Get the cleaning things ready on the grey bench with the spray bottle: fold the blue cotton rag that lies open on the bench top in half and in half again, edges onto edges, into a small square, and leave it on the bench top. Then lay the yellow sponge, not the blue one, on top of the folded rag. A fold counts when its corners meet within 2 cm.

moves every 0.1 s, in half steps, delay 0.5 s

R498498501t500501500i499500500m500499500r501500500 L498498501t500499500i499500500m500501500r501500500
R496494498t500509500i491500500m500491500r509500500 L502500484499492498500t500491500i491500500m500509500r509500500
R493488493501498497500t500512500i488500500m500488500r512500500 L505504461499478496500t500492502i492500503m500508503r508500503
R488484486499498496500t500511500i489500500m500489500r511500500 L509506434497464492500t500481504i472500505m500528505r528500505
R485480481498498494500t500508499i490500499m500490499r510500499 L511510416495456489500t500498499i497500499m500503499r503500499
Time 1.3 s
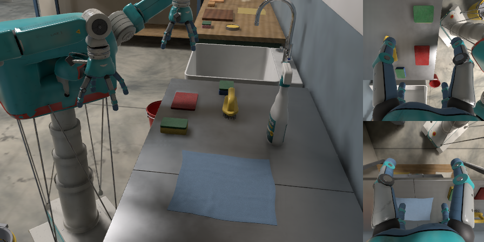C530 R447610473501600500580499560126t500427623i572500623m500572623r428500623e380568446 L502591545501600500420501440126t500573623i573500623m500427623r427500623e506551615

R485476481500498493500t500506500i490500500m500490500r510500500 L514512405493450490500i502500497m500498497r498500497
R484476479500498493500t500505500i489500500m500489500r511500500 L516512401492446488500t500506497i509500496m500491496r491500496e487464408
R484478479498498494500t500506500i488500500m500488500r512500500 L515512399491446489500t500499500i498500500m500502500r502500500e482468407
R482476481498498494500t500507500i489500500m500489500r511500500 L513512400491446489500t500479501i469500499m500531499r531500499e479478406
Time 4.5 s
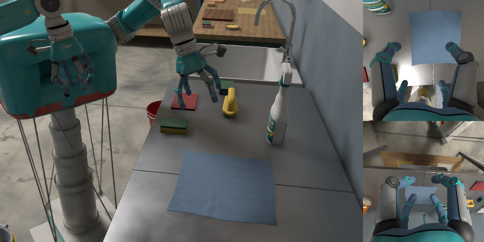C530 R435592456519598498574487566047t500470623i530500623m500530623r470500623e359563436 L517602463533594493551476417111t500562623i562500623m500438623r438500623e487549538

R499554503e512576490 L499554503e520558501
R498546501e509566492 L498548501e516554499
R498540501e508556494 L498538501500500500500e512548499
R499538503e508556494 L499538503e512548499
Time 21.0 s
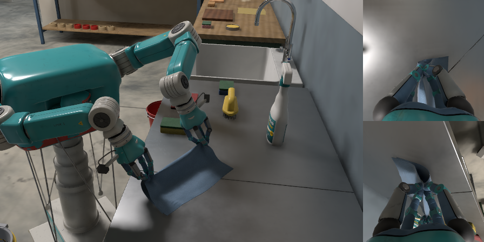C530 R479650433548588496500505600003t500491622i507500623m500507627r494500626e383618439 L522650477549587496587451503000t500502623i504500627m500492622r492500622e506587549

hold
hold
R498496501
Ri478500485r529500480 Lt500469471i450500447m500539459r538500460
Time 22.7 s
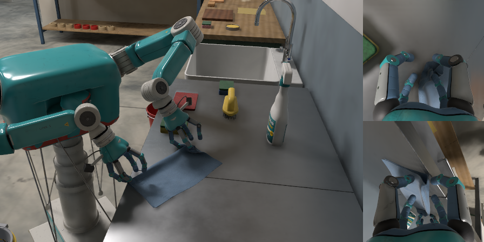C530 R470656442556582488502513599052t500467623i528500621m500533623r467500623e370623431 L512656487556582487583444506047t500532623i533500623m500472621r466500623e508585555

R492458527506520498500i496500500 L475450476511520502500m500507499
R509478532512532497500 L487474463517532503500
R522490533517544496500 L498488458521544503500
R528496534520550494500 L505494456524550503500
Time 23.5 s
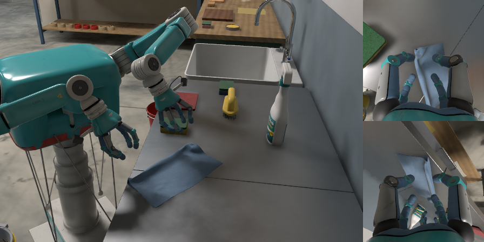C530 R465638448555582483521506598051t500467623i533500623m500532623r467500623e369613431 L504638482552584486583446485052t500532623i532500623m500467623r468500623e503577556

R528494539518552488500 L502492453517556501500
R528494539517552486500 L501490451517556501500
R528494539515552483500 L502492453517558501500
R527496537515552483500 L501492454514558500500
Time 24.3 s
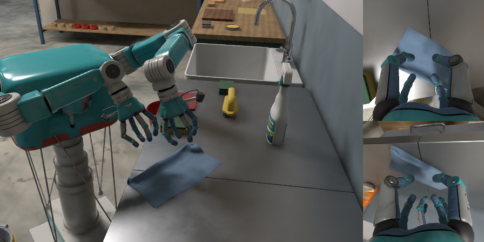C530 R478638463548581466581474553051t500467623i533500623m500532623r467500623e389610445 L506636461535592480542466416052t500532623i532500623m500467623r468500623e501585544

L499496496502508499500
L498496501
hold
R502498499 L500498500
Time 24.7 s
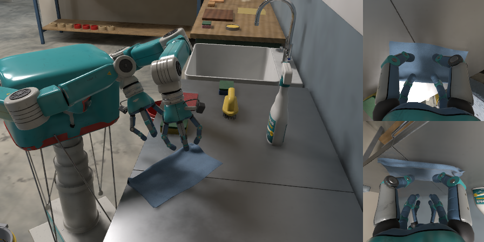C530 R483637470545579459589459519051t500467623i533500623m500532623r467500623e398610455 L507635452526594477506475403052t500532623i532500623m500467623r468500623e498590536

R513506484501500502500 L505510489
R524518467505502504500 L511526476500502500500
R532532455506502506500 L517542467
R534542454505502504500 L517552465500502500500
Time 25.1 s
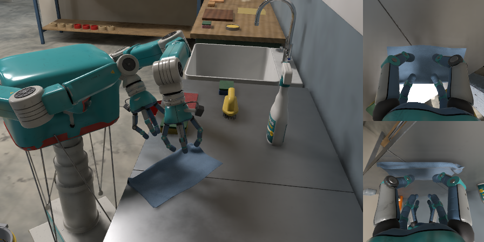C530 R484637471544579458589456512051t500467623i533500623m500532623r467500623e400610457 L507635450525594477499476403052t500532623i532500623m500467623r468500623e497591534

R530548461502502503500 L515556471
R520550472502500503500 L511556481497502499500
R512546485 L506550491
R506540494e499518498 L502542496
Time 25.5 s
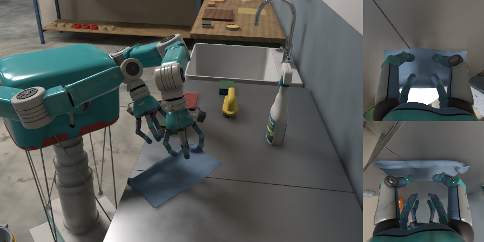C530 R488640466542581459590458510051t500467623i533500623m500532623r467500623e400612458 L509639446524594477498476403052t500532623i532500623m500467623r468500623e496594532

R502530499 L499532498
R500522500 L500522500
L499512503
R500510500 Lm500499501
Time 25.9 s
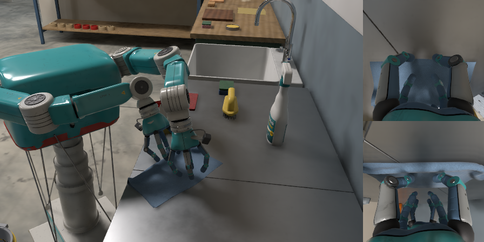C530 R494651458539583461592461509051t500467623i533500623m500532623r467500623e403617461 L512652441524594476497476403052t500532623i532500623m500467623r468500623e493602526

Lm500498502
Rt500496502i504500501 Lm500497502r498500501
Ri505500502 L502508499m500496503r497500502
Rt500495502 Lm500495503
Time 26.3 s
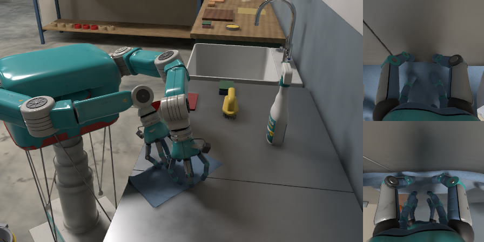C530 R494657458540583460591460509049t500470622i530500622m500532623r467500623e403620461 L512658440524594475497475403049t500532623i532500623m500469622r469500622e494606525

Rt500494502i506500502 Lm500494503r496500502
Rt500501501i499500501m500496500r504500500 Lt500496500i496500500m500500502r502500501
Rt500503501i497500501m500495500 L500508500m500503501r504500500
R500508500t500503501i497500501r505500500 L499506503t500496500i496500500m500504501r504500500
R498508501t500503501i497500501m500495500r505500500 L499506503t500496500i496500500m500504500r504500500
R497506502t500503501i497500501m500495500 L498504504t500496500i496500500m500503501r504500501
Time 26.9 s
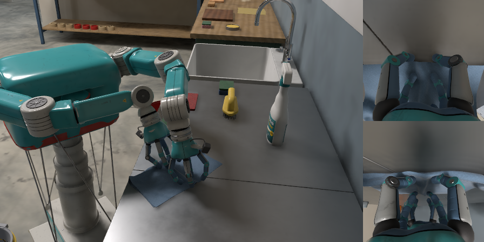C530 R494657458540583460591460509048t500471622i529500622m500532623r467500623e403620461 L512658440524594475497475403048t500532623i532500623m500471622r470500623e494606525

R497506502t500503501i497500501m500495500r505500500 L498504504t500496500i496500500m500503501r503500501
R497506502t500503501i497500501m500495500r505500500 L498504504t500496500i496500500m500502501r503500501
R497506502t500503501i497500501m500495500 L498504504t500496500i496500500m500503501r503500501
R497506502t500503501i497500501m500495500r505500500 L496504505t500496500i496500500m500503501r503500501
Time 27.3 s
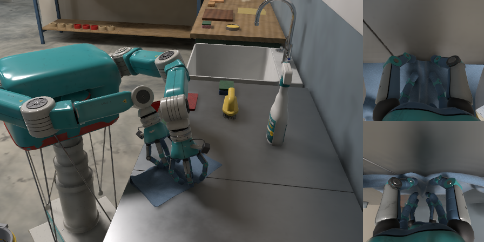C530 R494657458540583461591460509039t500476622i524500622m500528623r471500623e403620461 L511658441524594475497475403039t500528623i529500623m500476622r474500622e494606525

R497506502t500503501i497500501m500495500r505500500 L496504505t500496500i495500500r503500501
R497506502t500503501i497500501m500495500 L496504505t500496500i495500500m500503501r503500501
R498506504t500503501i497500501m500495500r505500500 L499504506t500496500i495500500m500503501r503500501
Rt500503501i497500501m500495500r505500500 L499504506t500496500i495500500m500503501r503500501
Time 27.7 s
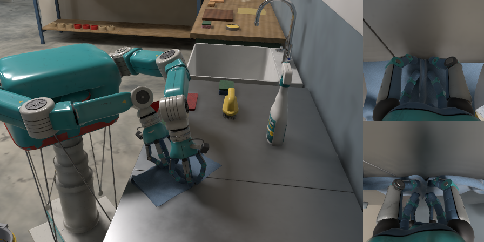C530 R494658459540583461591460509027t500482622i518500622m500523623r477500623e403621460 L511658441524594475497475403028t500523623i524500623m500481622r480500622e495605526

R498506504t500503501i497500501m500495500r505500500 L496506505t500496500i495500500m500503501r504500501
R497506502t500504501i497500501m500495500r505500500 L496506505t500496500i495500500m500504500r505500500
R497508502t500505500i496500500m500494500r505500500 L496506505t500495500i495500500m500504500r505500500
R496510505t500503500i499500500m500494500r505500500 L499506506t500495500i495500500m500504500r505500500
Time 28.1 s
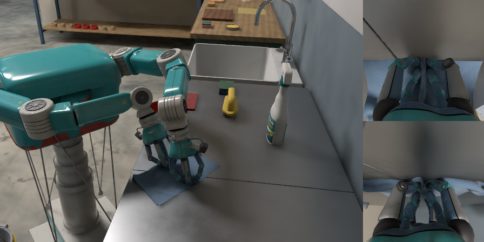C530 R493658459540583461591460509016t500489622i512500622m500518623r481500623e403621460 L510659442524594475497475403019t500519623i519500623m500486622r485500622e496605527

Rt500500499m500493500r506500500 L499506506t500495500i495500500m500504500r505500500
R498512504m500492499r506500500 L496508505t500495500i495500500m500505500r500500499
R498512504m500491500r507500500 L498508504t500495500i494500500m500506500r500500499
Rm500490500r508500499 Lt500494499i494500499m500501499
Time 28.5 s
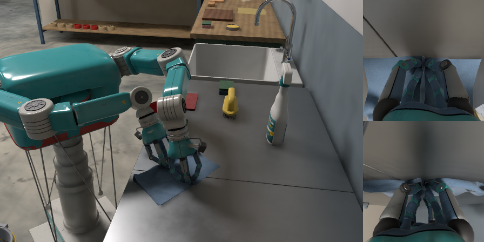C530 R493658460540583460591460509008t500491624i511500624m500513624r486500623e402621460 L509659443524594475497475403011t500514623i514500623m500490623r489500623e497605528

Rm500495498r510500501 Lt500493499i492500500
R498508501m500496496r511500499 L500506500t500497499i490500501
R498494501500500500500t500513493i482500490m500473484r524500484 L501490502t500496498m500503499
R497474499499498498500t500524482i467500473m500457466r537500462 L501468502501498502500t500482489i476500483m500521488r520500489e491480497
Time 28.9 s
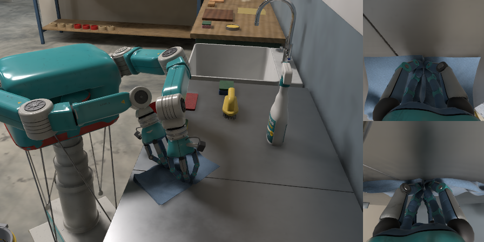C530 R493658460540582460591460509005t500491624i510500623m500509625r490500625e402621459 L509658443524594475497475403005t500509624i510500624m500491624r490500624e497604528

R498442497496494498500t500532471i458500455m500450448r542500442 L501438502498492501500t500471478i462500461m500536470r535500472
R496418493495488496500t500530473i459500456r541500447 L500414500497488499500t500464468i456500443m500542454r541500457
R493412486495478496500m500452447r541500449 L504410499494478502500i457500446
R492416474496468498500r540500450 L507416496492470503500i457500448
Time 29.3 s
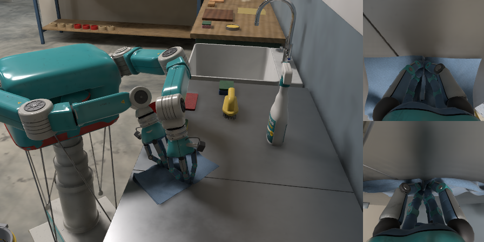C530 R492658460540582460591460509004t500490624i511500623m500508626r494500628e402621459 L509658443524594475497475403005t500509626i509500628m500491623r489500623e497604528

R492424469496464498500m500452446 L507424496491466504500m500541455
R493434471498464497500 L506434498489466505500t500467470
R495448470499464498500 L506448498489466505500
R495460467499462498500e475488476 L506462498491466504500r539500459e484496494
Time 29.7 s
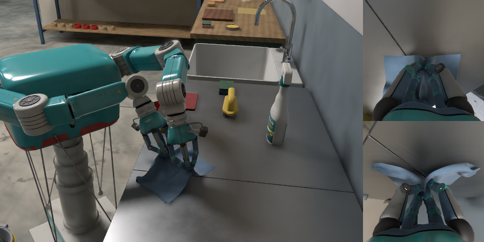C530 R492646459545580461589458516000t500493622i510500623m500504626r496500624e401617458 L509645443525594476504474404000t500507624i507500626m500493623r491500623e495598528

R497468466499462498500 L506470498491464504500e479494490
R498474468500462500500 L506476498489464505500
R499486469499462503500 L503484498488466503500
R501492468498464504500 L503492498488466503500
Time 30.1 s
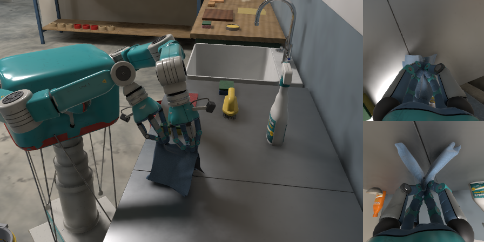C530 R491631452555579472581457540000t500493622i510500623m500504626r496500624e395611451 L511630443529593475529467410000t500506623i507500625m500493623r491500622e489593527

R502498467497464507500 L502500499489466505500
R502500470497466507500r540500451 L500502500489468505500
R502500484498478504500 L500502500492480503500
hold
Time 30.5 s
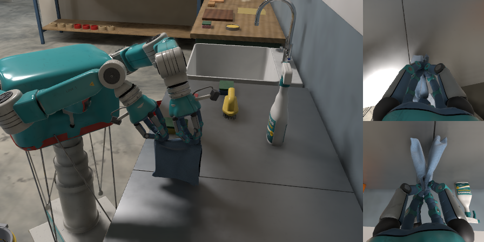C530 R491625445561579489567457561000t500493622i509500623m500504626r496500624e391609447 L513624442532592476552462424000t500506623i507500625m500493623r492500622e485591525

hold
L499496503
hold
hold
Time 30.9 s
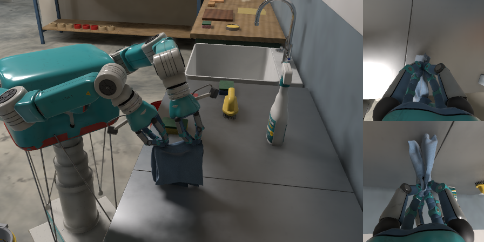C530 R491625438558581502551461576000t500493622i509500623m500504626r496500624e394608450 L513625441535590476569457442000t500506623i508500625m500493623r492500622e484591524

hold
hold
hold
hold
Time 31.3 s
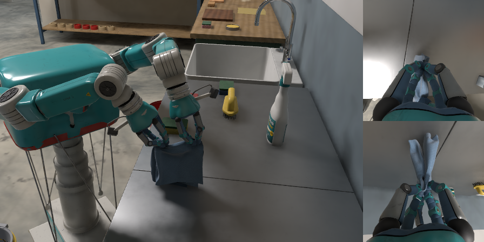C530 R492625438558581503550461577000t500493622i509500623m500504626r496500624e394608451 L513625441535590476570457443000t500506623i508500625m500493623r492500622e484591524

hold
hold
hold
hold
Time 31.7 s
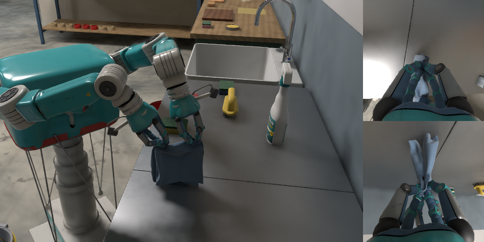C530 R492625438558581503550461577000t500493622i509500623m500504626r496500624e394608451 L513625441535590476570457443000t500506623i508500625m500493623r492500622e484591524

hold
hold
hold
hold
R497512524496500508500 L497512521513498508500
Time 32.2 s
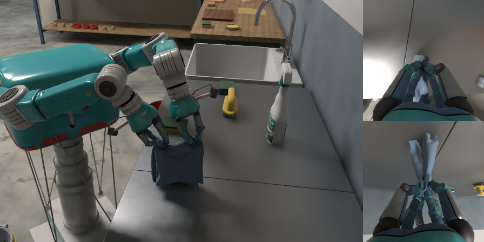C530 R492625438558581503550461577000t500493622i509500623m500504626r496500624e394608451 L513625441535590476570457443000t500506623i508500625m500493623r492500622e484591524

R495526544493502514500 L496526541524498515500
R496536555493502514500 L495534551520498513500
R494538559489502509500 L496536555512498507500
R493540562486504504500 L495538558501500504500
R492540560484504498500e490516485 L495538561492500503500
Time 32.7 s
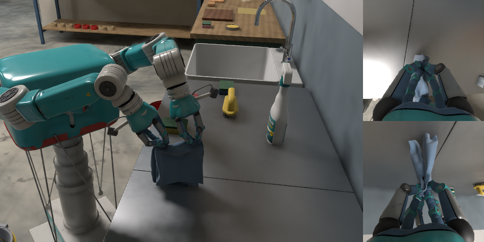C530 R492625438558581503550461577000t500493622i509500623m500504626r496500624e394608451 L513625441535590476570457443000t500506623i508500625m500493623r492500622e484591524

R492540560483504497500 L493538562488502501500
R492540560483504497500 L492538560486502500500
R493540562484504498500 L493538562486502500500
R493540562486504500500 L495540561484502498500
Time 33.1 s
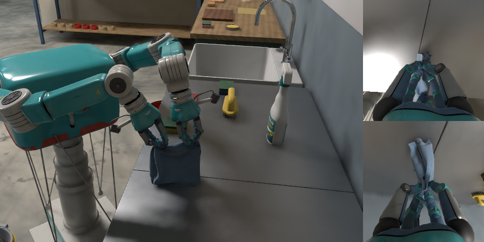C530 R490633449551586497554471579000t500494622i509500623m500504626r496500624e395611451 L512632451528595489574471439000t500506623i508500625m500493623r492500622e490591529

R492540560486504500500 L493540562484502498500
R491540559484504498500 L493540562486502500500
R493536558486504497500 L494538559487502499500
R495532554487504499500 L495534554487502499500
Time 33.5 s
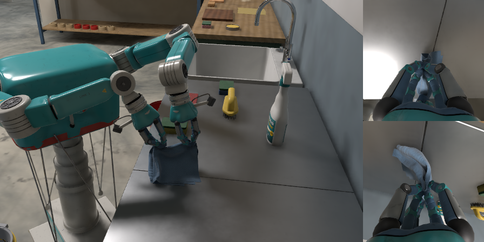C530 R489642461552584484557480580000t500494622i509500623m500504626r496500624e394614449 L511641464527594480573467441000t500506623i508500626m500493623r492500622e505588546

R495524544490502499500 L494526545490502499500
R494516535493502500500 L497520535493500500500
R496508519 L498508518494500499500
R497502507497500499500 L500500507
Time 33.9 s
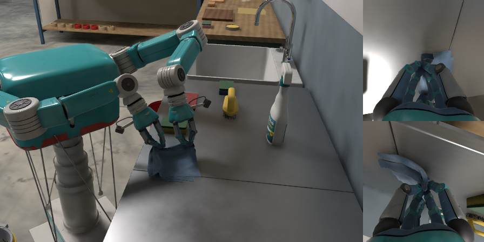C530 R488651474552581473559488580000t500494622i509500623m500504626r496500624e397617453 L510651477527591469572459444000t500506623i508500626m500493623r492500622e513589562

R498498501
hold
Rt500528475i460500458m500453447r540500453 Lt500468471i457500449m500540456r538500460
R499496503t500518484i470500473m500464466r529500469 L499496503t500479482i467500467m500530472r528500475
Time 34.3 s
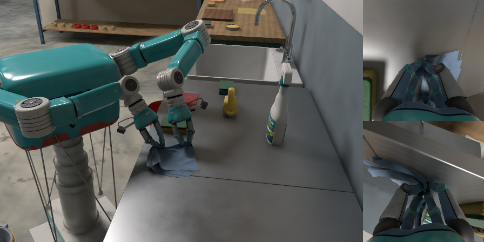C530 R487657484553578466561493579000t500494622i509500623m500504626r496500624e401619457 L509657486528588462571454447000t500506623i508500626m500493623r492500622e517592572

R498496504t500494498i497500494m500488487r503500491 L499494503t500503496i493500489m500503493r501500495
R498494504t500477501i520500500m500518497r475500499 L498494504t500523500i521500498m500478500r479500501
R498494504t500475502i524500501m500531497r473500500 L499494506t500528501i526500499m500473501r474500502
R498492504t500475502i526500502m500533497 L499494506t500529502i529500500m500471502r472500503
R499494506t500490501i517500502m500521500 L498492504t500512500i515500500m500485501r486500501
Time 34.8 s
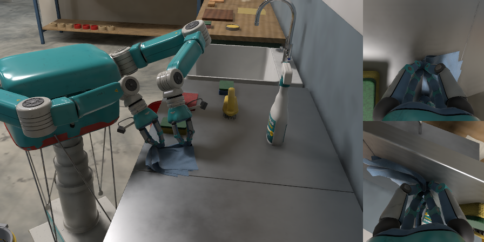C530 R487658484553577465561494579000t500494622i509500623m500504626r496500624e401619458 L509658487528588461571454447000t500506623i508500626m500493623r492500622e517592573

R499498506i514500501m500507500 L498494504t500502500i505500500m500495500r496500500
R499496506t500502500i513500502 L499492506t500497500i499500501m500499501
R497482509t500505499i498500500m500493499r508500498 L495478511
R493466512t500511496i486500496m500484495r518500494 L488460515m500501501e491478515
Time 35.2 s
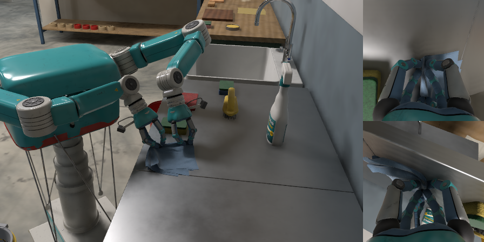C530 R487657485553578465561494579023t500477622i519500621m500513623r482500622e401618458 L509657487528588461571454447028t500522622i519500622m500481622r480500622e517592574

R486444514t500515495i476500492m500479493r524500491 L484440520
R475430517t500497501i505500502m500504502r493500502 L484426523m500501500
R462430518i513500504 L495424518
R451438516e481460486 L508434512
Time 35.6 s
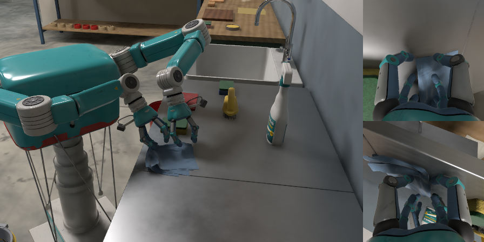C530 R486656485553578465561494579053t500467623i528500621m500533622r468500623e402618459 L508656488528588461571454447054t500534623i534500623m500467623r466500623e517591575

R448454508r491500502 L522450507
R455466501 L527464508
R478476500 L509472506
R502478503 L485476503
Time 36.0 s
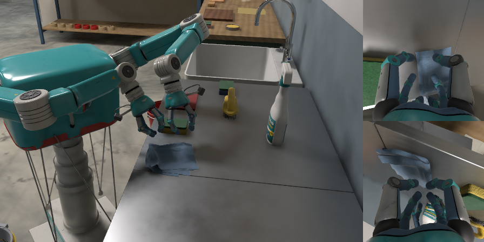C530 R483646488553578465561494579026t500478620i515500618m500518618r485500617e401612459 L506645492528587460571453447052t500533623i533500623m500467623r467500623e515586580

R508486504 L481484500
hold
hold
hold
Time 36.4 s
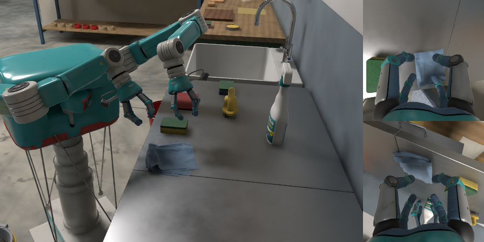C530 R473636490553578465561494579050t500468623i531500623m500531623r468500623e397606455 L510634494528588461571454447052t500533623i532500623m500468623r467500623e514584584

L500500478507514496500t500498500i499500500m500501500r502500500
L505504453515528490500t500494498i490500497m500510497r509500498
L507510435519538485500t500499500i499500500m500501500r502500500
L507514428519542485500t500493498i488500496m500512496r511500497
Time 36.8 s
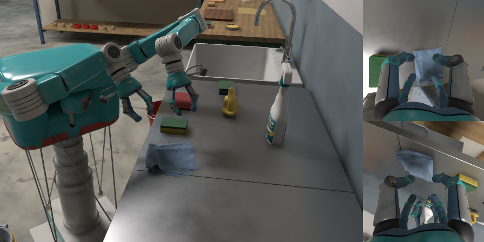C530 R474633490553578465561494579050t500468623i532500623m500532623r468500623e397604456 L507631494528588461571453447052t500533623i532500623m500468623r467500623e514583584

L508518425520544487500t500502501i504500501m500496501r497500501e483508416
L509524422522546486500t500502501
R498496501 L510530424521546484500
L507532428517544486500
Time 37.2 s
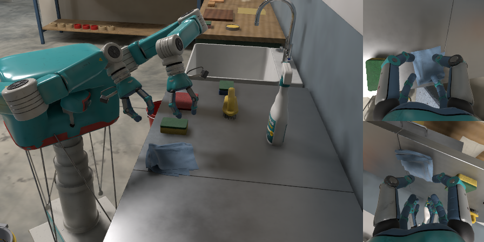C530 R474633490553578465561494579050t500468623i532500623m500532623r468500623e397604456 L508632489527589463564455438048t500531622i531500623m500469623r469500623e513583578

L507532438515540490500
L506530448513534491500
L505526461510526493500
L503520472507518496500
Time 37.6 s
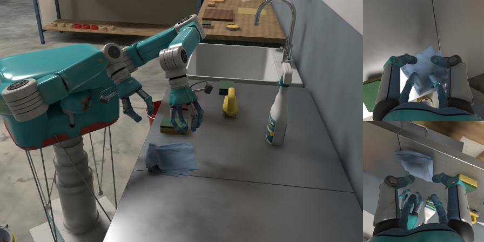C530 R474633490553578465561494579050t500468623i532500623m500532623r468500623e397604456 L510636473525592469535462414043t500529622i528500622m500472622r472500622e510585560

L500510486503510498500
hold
hold
hold
